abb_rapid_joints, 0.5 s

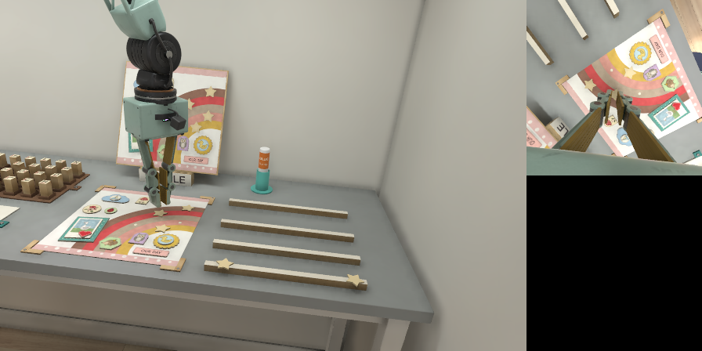R joints 37 38 116 0 26 95, 573 -413 56, 0 -1 -100, -75 66 0, 13. Torso joints 120. Camera -198 -687 464, 92 3 -39, 6 -99 8
MoveAbsJ [37.2,37.7,116.0,-0.4,26.1,94.7], vmax, fine, tool0;
g_MoveTo 12.9;
Set_torso [120.5];

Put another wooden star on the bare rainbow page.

MoveAbsJ [45.6,37.7,111.0,-0.2,31.3,75.6], vmax, fine, tool0;
g_MoveTo 47.9;
